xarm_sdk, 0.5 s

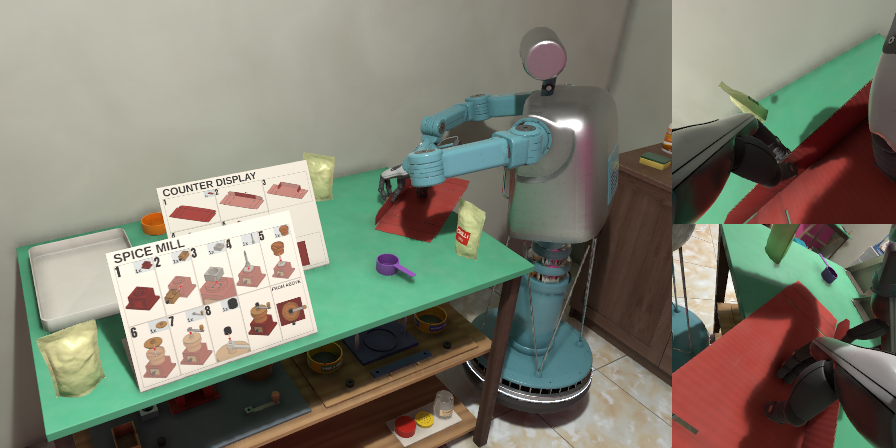R 434 72 22, 2 -27 -96, -8 96 -27, 38, tips 15 19 124, 21 71 125, 4 73 125. L 501 222 38, 4 1 -100, -99 -10 -4, 0, tips 15 -39 124, 21 -49 125, 5 -50 125. Base. Camera -243 1838 936, 44 -75 -49, -86 -52 2
right.set_servo_cartesian([434.0, 71.5, 22.2, -164.6, 0.1, -175.0])
right.set_gripper_position(335)
right.move_thumb(14.7, 19.2, 124.1)
right.move_index(21.0, 71.1, 125.0)
right.move_middle(4.1, 73.1, 125.2)
left.set_servo_cartesian([500.6, 221.8, 38.0, -177.6, 0.4, -84.2])
left.set_gripper_position(0)
left.move_thumb(15.2, -38.7, 124.2)
left.move_index(21.1, -49.3, 125.3)
left.move_middle(4.6, -50.1, 124.6)
base.move(0.0, 0.0, 0.0)

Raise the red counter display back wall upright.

right.set_servo_cartesian([452.3, 61.9, 90.0, -162.2, -1.4, -186.8])
right.set_gripper_position(368)
right.move_thumb(14.9, 19.2, 124.1)
right.move_index(21.1, 75.1, 125.5)
right.move_middle(4.3, 74.6, 125.6)
left.set_servo_cartesian([511.3, 245.9, 38.3, -172.9, -0.2, -84.2])
left.move_thumb(19.2, -68.2, 109.6)
left.move_index(18.8, -29.2, 115.2)
left.move_middle(5.0, -41.7, 120.1)
base.move(-0.2, 0.1, 0.0)
